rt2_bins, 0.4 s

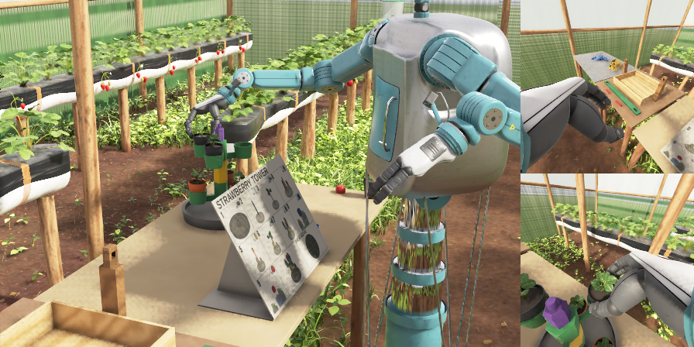R 581 -398 995, 17 56 -82, 96 -28 0, 57, tips 16 9 125, 21 81 125, 4 81 126. L 280 522 1111, 49 -41 -76, -65 -76 0, 53, tips 15 -13 124, 21 -81 125, 4 -81 125. Base. Camera 651 1690 1520, -11 -95 -30, -99 12 0

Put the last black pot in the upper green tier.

0 113 101 148 127 136 104 64 127 126 128 128 132 128 128 132 128 128 128 128 128 128 128 113 128 128 128 128 128 128 128 128 128 128 128 128
